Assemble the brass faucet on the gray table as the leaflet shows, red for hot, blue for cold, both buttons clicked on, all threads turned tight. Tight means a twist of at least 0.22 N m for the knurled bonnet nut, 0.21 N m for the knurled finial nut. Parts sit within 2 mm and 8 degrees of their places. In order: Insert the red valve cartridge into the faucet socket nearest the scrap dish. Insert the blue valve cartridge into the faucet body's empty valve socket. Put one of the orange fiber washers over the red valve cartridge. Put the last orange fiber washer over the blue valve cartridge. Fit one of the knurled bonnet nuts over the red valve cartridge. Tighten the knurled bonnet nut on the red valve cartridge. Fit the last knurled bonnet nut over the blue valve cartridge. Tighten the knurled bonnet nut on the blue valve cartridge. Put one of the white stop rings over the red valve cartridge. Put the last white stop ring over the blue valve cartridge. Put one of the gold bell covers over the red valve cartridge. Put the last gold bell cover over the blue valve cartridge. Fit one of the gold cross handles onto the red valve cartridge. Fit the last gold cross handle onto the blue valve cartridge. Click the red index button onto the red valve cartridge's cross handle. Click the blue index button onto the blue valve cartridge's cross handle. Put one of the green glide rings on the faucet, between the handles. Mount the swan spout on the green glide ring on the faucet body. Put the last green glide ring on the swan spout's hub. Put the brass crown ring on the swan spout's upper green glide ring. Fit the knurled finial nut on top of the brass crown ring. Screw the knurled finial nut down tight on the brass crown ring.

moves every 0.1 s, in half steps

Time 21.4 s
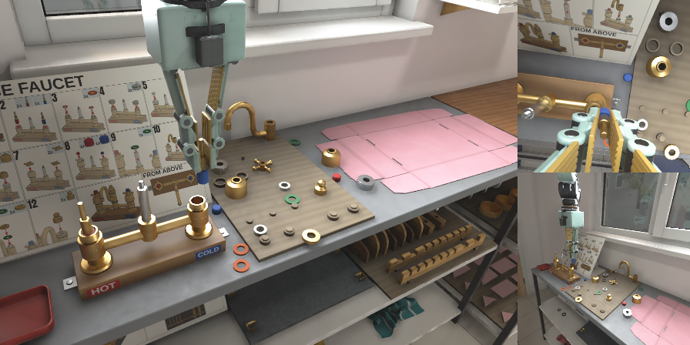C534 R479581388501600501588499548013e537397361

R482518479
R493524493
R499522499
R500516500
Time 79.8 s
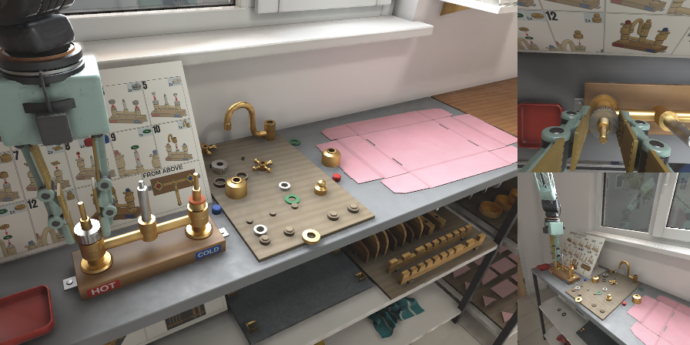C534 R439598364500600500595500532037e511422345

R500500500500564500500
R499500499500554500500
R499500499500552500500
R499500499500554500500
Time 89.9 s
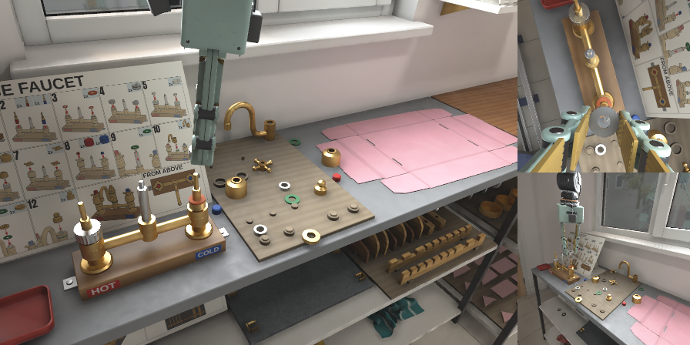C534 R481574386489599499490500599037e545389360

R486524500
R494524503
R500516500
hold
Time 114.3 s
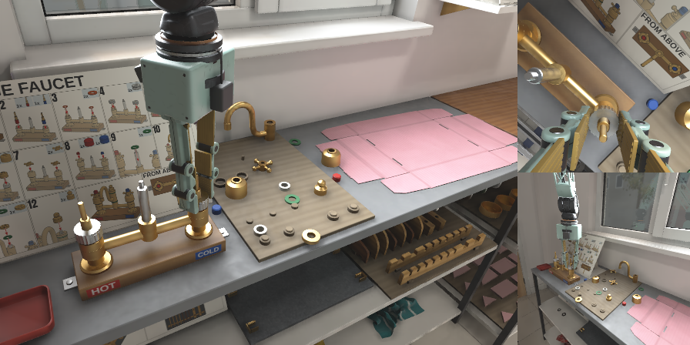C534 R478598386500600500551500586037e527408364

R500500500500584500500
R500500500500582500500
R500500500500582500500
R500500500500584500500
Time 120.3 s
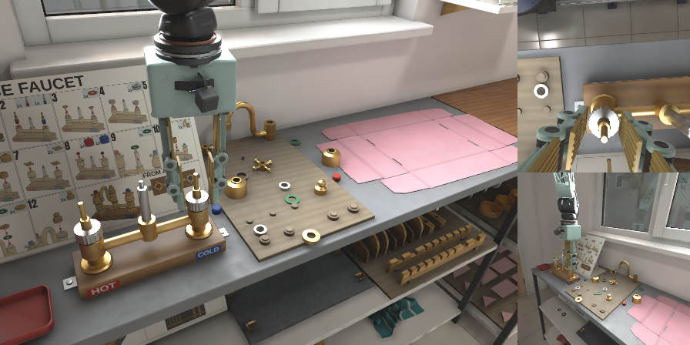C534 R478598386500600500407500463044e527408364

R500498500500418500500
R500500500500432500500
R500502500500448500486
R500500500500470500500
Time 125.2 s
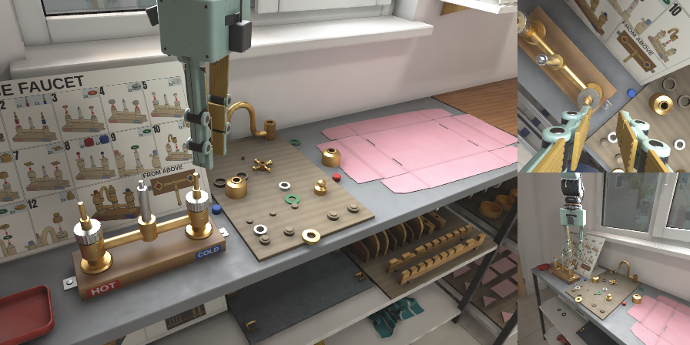C534 R485579393499600500539500592036e540394363

R570524568500516500500
R572536570500516500500
R570540571501516499500
R572544570501516499500
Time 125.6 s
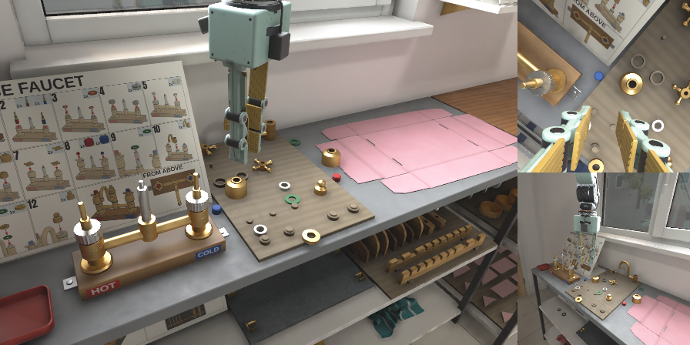C534 R500586408499600499549501587036e546396376

R570546568501518499500
R569548567503518497500
R566552564503516497500
R559552557503512497500
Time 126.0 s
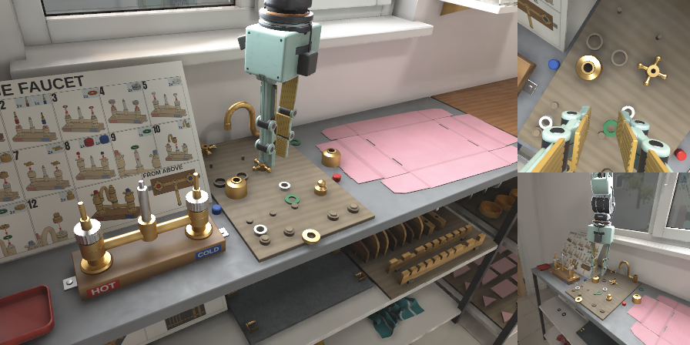C534 R514597422499600499560501580036e550403391

R552550550503510500500
R535546536
R520540520
R507534507503500497500
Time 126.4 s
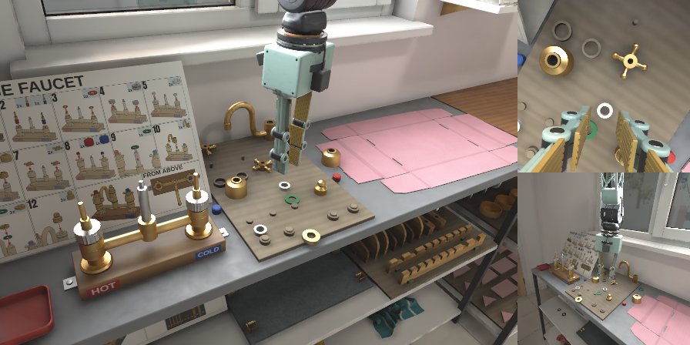C534 R521606428499600499562501578036e551410401

R501528501
R500518500
hold
hold
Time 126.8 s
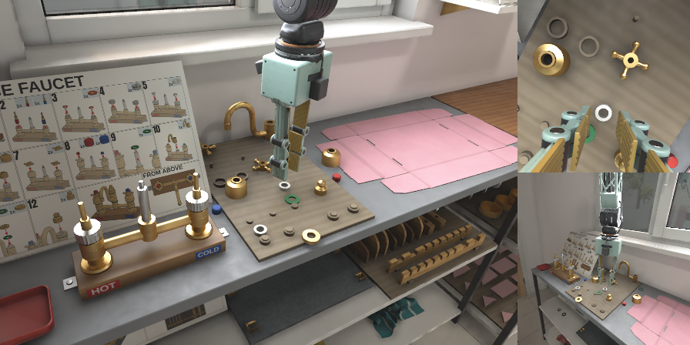C534 R521609428500600500562500578036e549413402

hold
R500508500
R500518500
R497528500
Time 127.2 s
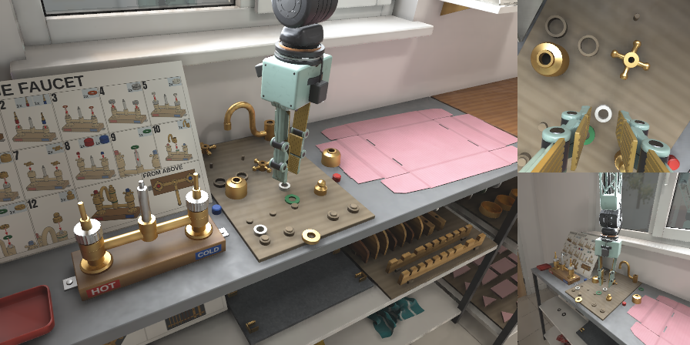C534 R521612428500600500562500578036e548414402

R497532500
R500532500
R501526499
R501518499
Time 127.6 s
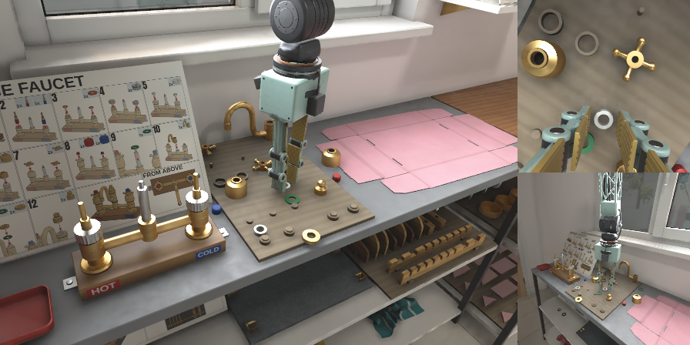C534 R521617428500600500562500578036e545420405

R500512500
R500508500
R500502500
hold
R500500500500500500485
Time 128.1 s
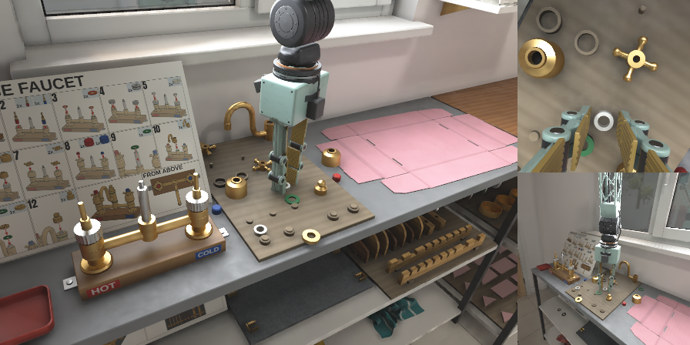C534 R521619428500600500562500578036e545421405

hold
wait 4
R500500500500500500494
hold
hold
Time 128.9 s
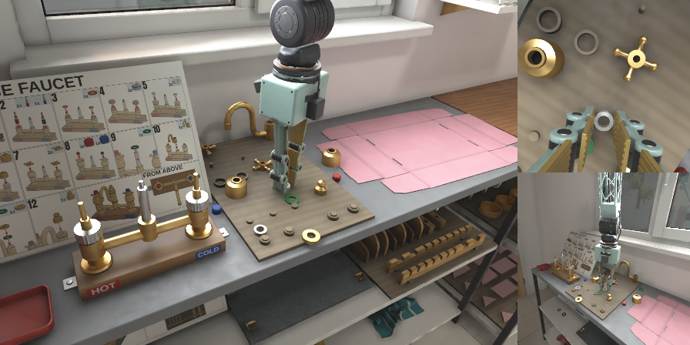C534 R521619428500600500562500578025e545421405

R500480500
R497458497
R485432487
R469420477
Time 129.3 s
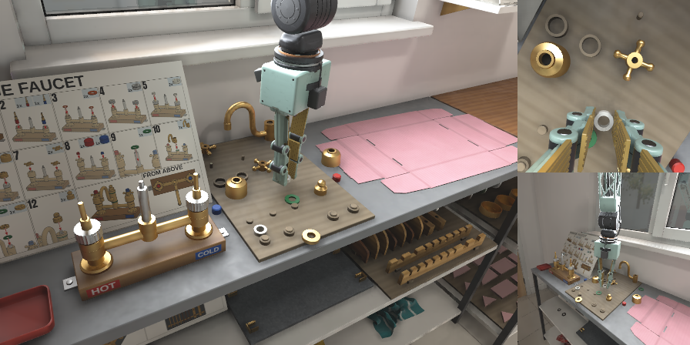C534 R519611427499600500562500578025e547414401

R451416462
R437422453
R425434444
R421440440
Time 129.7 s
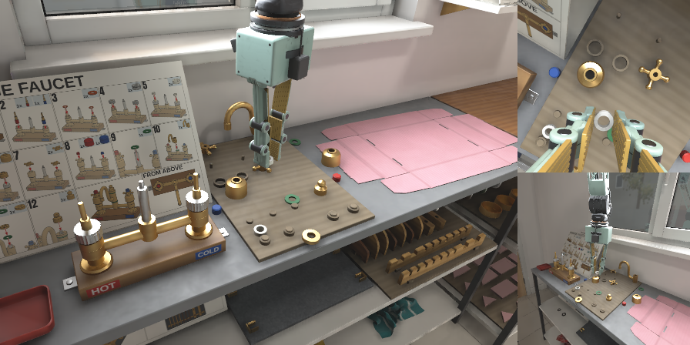C534 R507595418500600501562499578025e546403387

R418446437499500501500
R414452436
R414456433
R413458435
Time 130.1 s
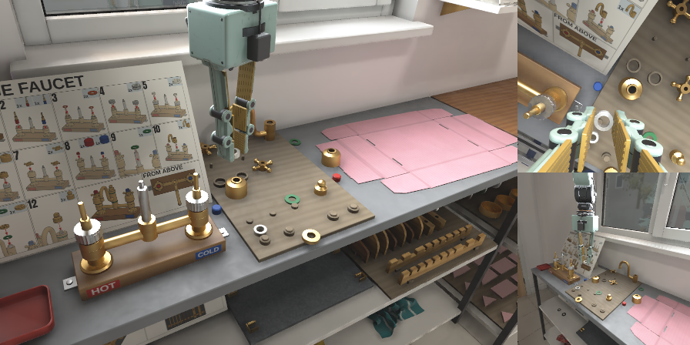C534 R490584404501600501563499578025e542398372

R413462435
R413462432
R413466432
R411468433
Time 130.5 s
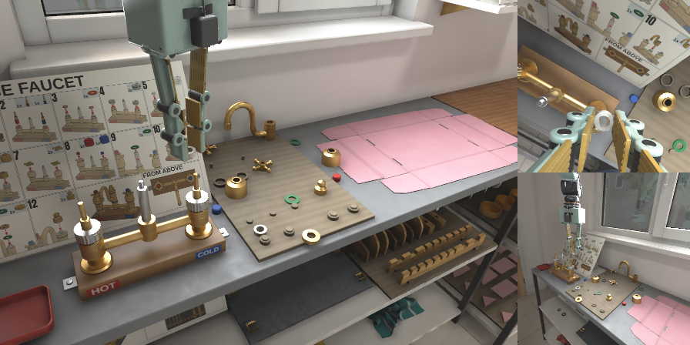C534 R472576390501600501563499578025e536397360

R411474433
R410478432
R408484430
R410490432
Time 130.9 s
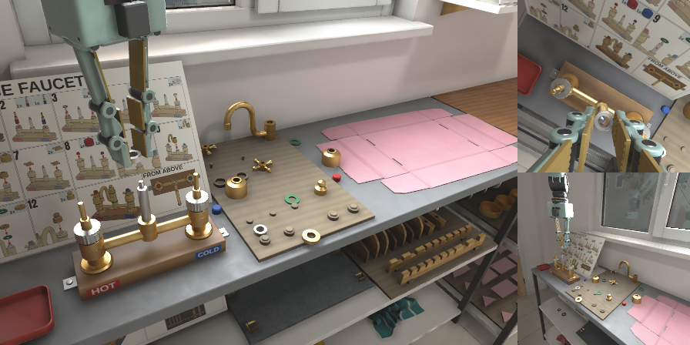C534 R453570376501600501563499578025e529400349

R420504439
R434514450
R458530469
R477538486
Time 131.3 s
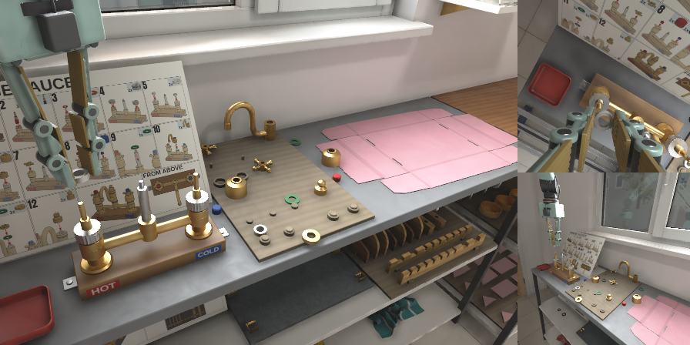C534 R439573365502600501562498578025e521407343

R493538496
R500530500
R501516501
hold
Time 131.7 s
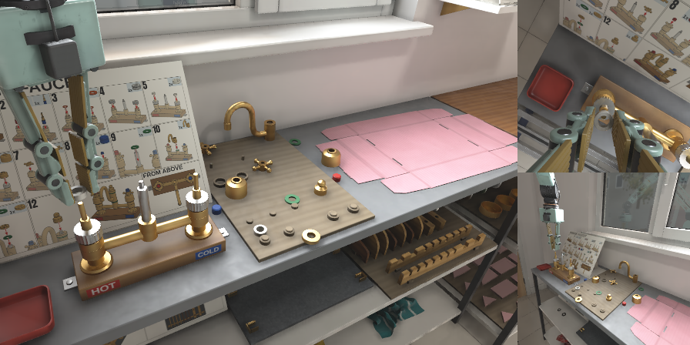C534 R438579364500600500562500578025e519410343

hold
hold
R500514500
R501528499499500499500
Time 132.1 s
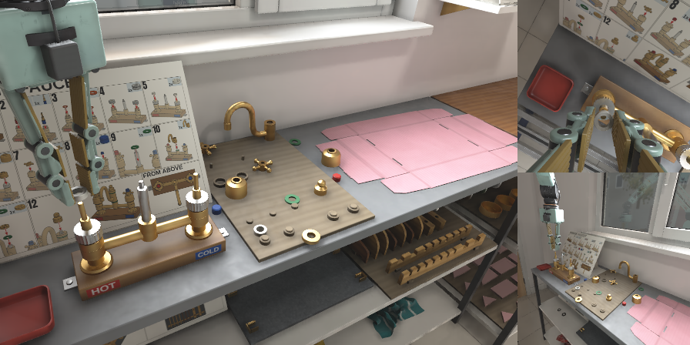C534 R439580364500600500562500578025e518411343

R500540497
R500542500
R500536500
R500528500
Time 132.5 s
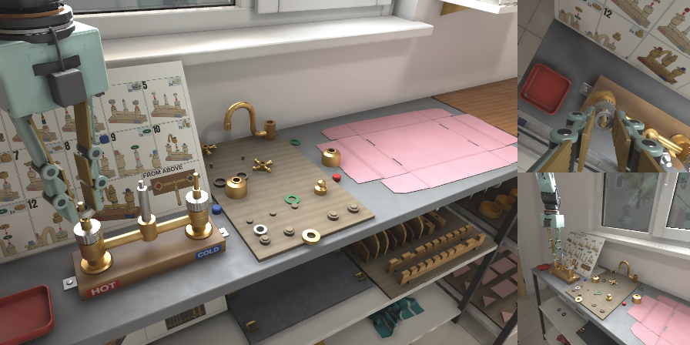C534 R439588364501600500562500578025e515416344

R500522500
R500518500
R500520500
R500520500
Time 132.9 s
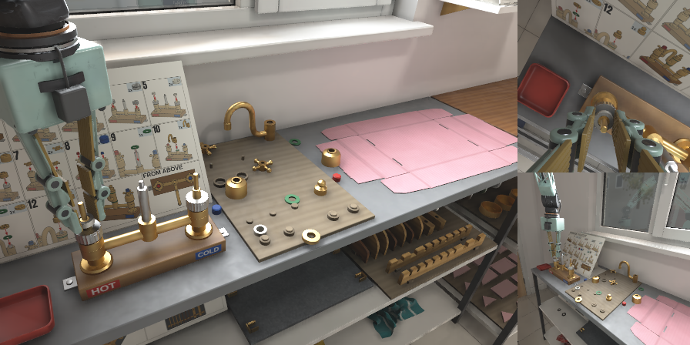C534 R439592364500600500562500578025e513419345

R500514500
hold
hold
hold
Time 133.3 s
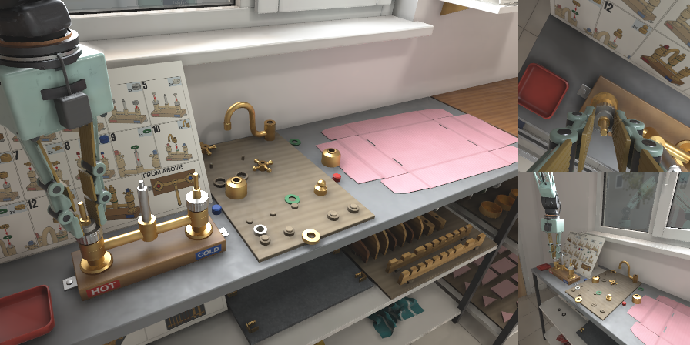C534 R439594364500600500562500578025e512419345

R500500500500500500510
R500500500500500500507
hold
hold
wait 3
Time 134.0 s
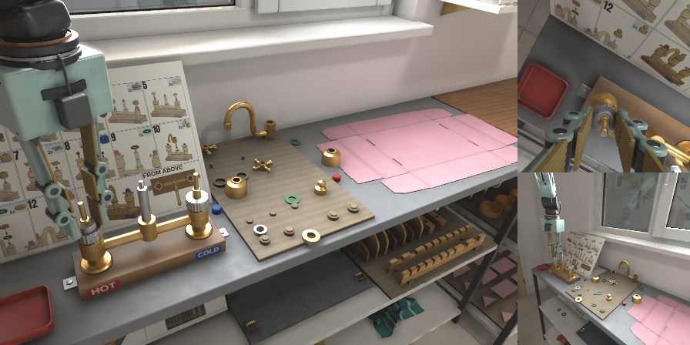C534 R439594364500600500562500578032e512420345

hold
R500498500
R500482500
R500466500
R500450500
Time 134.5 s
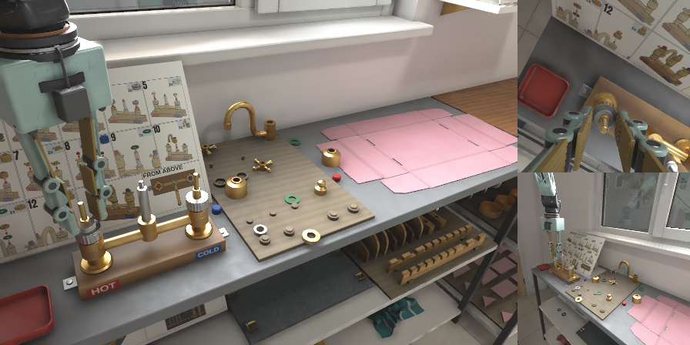C534 R439591364500600500562500578032e514417345

R503446500
R508440500
R518440502501502499504
R541448504501504499500
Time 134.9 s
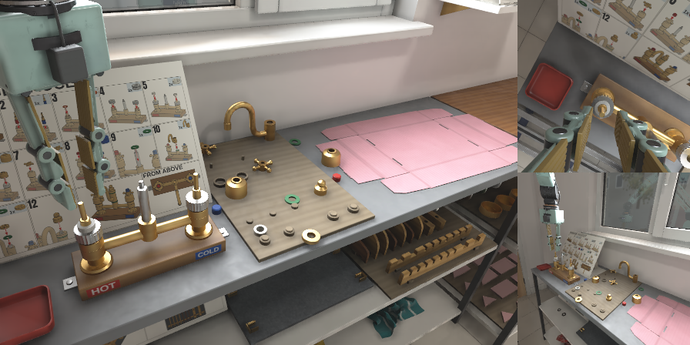C534 R441579364500600500563500578032e520409343

R565464509499508499500
R592482516499512499500
R605498520499516499500
R610516523500518497500
